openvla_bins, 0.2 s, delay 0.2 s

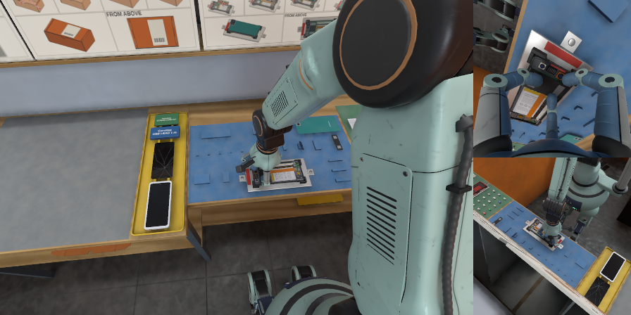R 83 49 730, 0 53 85, -10 -84 53, 34, tips 0 -25 131, 22 13 132, -21 12 131. Base. Camera 1488, 0 -53 -85

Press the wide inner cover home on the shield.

128 125 124 128 128 128 71 128 130 126 128 128 128 131 127 126 128 128 128
